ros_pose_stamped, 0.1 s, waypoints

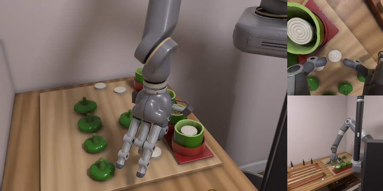R 301 436 47, 1 2 -100, 9 100 2, 46, tips 0 -36 158, 30 124 157, 0 33 160, -30 124 157. Base. Camera 62 1021 569, 36 -79 -50, -91 -41 -1
pose: {position: {x: 0.3006, y: 0.4364, z: 0.0466}, orientation: {x: 0.043, y: 0.999, z: 0.010, w: 0.003}}
gripper: {position: 0.0456}
thumb: {thumb_x: 0.0000, thumb_y: -0.0356, thumb_z: 0.1581}
index: {index_x: 0.0303, index_y: 0.1244, index_z: 0.1569}
middle: {middle_x: 0.0000, middle_y: 0.0333, middle_z: 0.1601}
ring: {ring_x: -0.0303, ring_y: 0.1243, ring_z: 0.1574}
base: {forward: 0.0000, left: 0.0000, turn_left: 0.000}

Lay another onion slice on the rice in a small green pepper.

pose: {position: {x: 0.3014, y: 0.4368, z: 0.0194}, orientation: {x: 0.045, y: 0.999, z: 0.010, w: 0.003}}
gripper: {position: 0.0462}
thumb: {thumb_x: 0.0000, thumb_y: -0.0356, thumb_z: 0.1582}
index: {index_x: 0.0303, index_y: 0.1231, index_z: 0.1582}
middle: {middle_x: 0.0000, middle_y: 0.0334, middle_z: 0.1601}
ring: {ring_x: -0.0303, ring_y: 0.1246, ring_z: 0.1574}
base: {forward: 0.0003, left: 0.0000, turn_left: 0.000}
